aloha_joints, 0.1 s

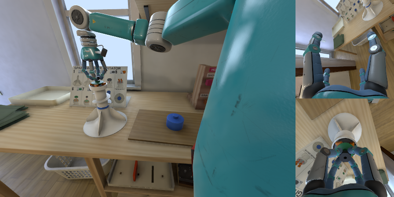R joints 66 46 -44 66 -109 102 163, 573 -326 259, 1 0 -100, 71 70 1, 23, tips 0 -17 122, 19 0 122, 0 20 123, -18 0 122. L joints 0 100 22 143 -94 37 -69, 382 254 458, 70 -53 -48, -66 -73 -15, 126, tips 0 73 123, 73 0 123, 0 -73 123, -73 0 123. Torso joints 543. Base. Head -57 26. Camera 126 -77 369, 50 -75 -43, -83 -55 0
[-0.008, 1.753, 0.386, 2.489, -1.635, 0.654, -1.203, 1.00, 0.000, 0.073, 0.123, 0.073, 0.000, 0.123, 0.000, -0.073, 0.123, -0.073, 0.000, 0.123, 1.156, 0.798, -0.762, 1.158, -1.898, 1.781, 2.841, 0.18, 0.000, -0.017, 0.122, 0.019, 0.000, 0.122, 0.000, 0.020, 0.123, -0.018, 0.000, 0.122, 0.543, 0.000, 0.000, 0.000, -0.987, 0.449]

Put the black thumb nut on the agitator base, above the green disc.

[-0.008, 1.753, 0.386, 2.488, -1.634, 0.654, -1.203, 1.00, 0.000, 0.073, 0.123, 0.073, 0.000, 0.123, 0.000, -0.073, 0.123, -0.073, 0.000, 0.123, 1.151, 0.794, -0.765, 1.158, -1.899, 1.777, 2.841, 0.21, 0.000, -0.019, 0.122, 0.021, 0.000, 0.122, 0.000, 0.022, 0.123, -0.020, 0.000, 0.122, 0.543, 0.000, 0.000, 0.000, -0.987, 0.449]
